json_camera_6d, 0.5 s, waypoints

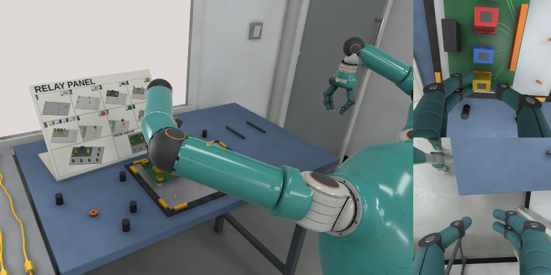R 504 -114 1282, -9 89 45, -57 -42 71, 34, tips 0 -26 146, 12 25 146, -12 25 147. L -153 74 1055, -8 88 46, 58 42 -70, 22, tips 0 19 145, 12 -20 146, -12 -20 146. Base. Camera 623, 8 -89 -46
{"right": {"position": [0.504, -0.114, 1.282], "rotation": [-0.816, 0.198, -0.544, -0.572, -0.417, 0.706], "gripper": 0.034, "thumb": [0.000, -0.026, 0.146], "index": [0.012, 0.025, 0.146], "middle": [-0.012, 0.025, 0.147]}, "left": {"position": [-0.153, 0.074, 1.055], "rotation": [0.809, -0.216, 0.547, 0.583, 0.419, -0.696], "gripper": 0.022, "thumb": [0.000, 0.019, 0.145], "index": [0.012, -0.020, 0.146], "middle": [-0.012, -0.020, 0.146]}, "base": [0.000, 0.000, 0.000]}

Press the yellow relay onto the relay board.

{"right": {"position": [0.504, -0.114, 1.282], "rotation": [-0.816, 0.198, -0.544, -0.572, -0.417, 0.706], "gripper": 0.033, "thumb": [0.000, -0.025, 0.145], "index": [0.012, 0.025, 0.146], "middle": [-0.012, 0.024, 0.146]}, "left": {"position": [-0.152, 0.072, 1.054], "rotation": [0.809, -0.216, 0.547, 0.583, 0.418, -0.697], "gripper": 0.031, "thumb": [0.000, 0.024, 0.145], "index": [0.012, -0.024, 0.146], "middle": [-0.012, -0.024, 0.146]}, "base": [0.000, 0.000, 0.000]}
